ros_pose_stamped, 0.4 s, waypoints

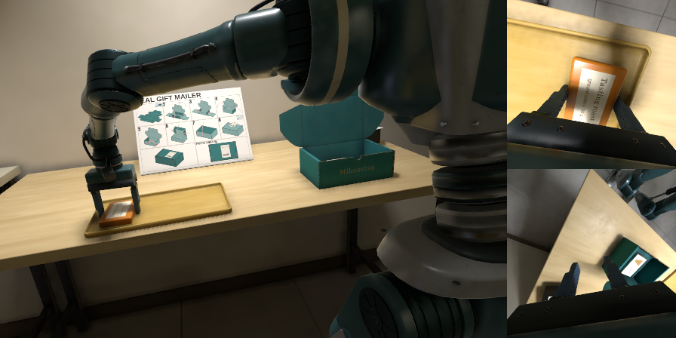R 491 -337 176, 0 27 -96, -71 68 19, 45. L 439 609 19, -1 0 -100, 4 100 0, 80. Base. Camera -395 394 380, 93 -17 -33, -21 -97 -8
right_pose: {position: {x: 0.4906, y: -0.3373, z: 0.1762}, orientation: {x: -0.380, y: 0.914, z: 0.128, w: 0.053}}
right_gripper: {position: 0.0450}
left_pose: {position: {x: 0.4393, y: 0.6088, z: 0.0187}, orientation: {x: -0.019, y: -1.000, z: -0.001, w: 0.003}}
left_gripper: {position: 0.0796}
base: {forward: 0.0000, left: 0.0000, turn_left: 0.000}

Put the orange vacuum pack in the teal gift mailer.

right_pose: {position: {x: 0.4904, y: -0.3373, z: 0.1764}, orientation: {x: -0.380, y: 0.914, z: 0.128, w: 0.053}}
left_pose: {position: {x: 0.4393, y: 0.6086, z: 0.0469}, orientation: {x: -0.019, y: -1.000, z: -0.002, w: 0.002}}
left_gripper: {position: 0.0708}
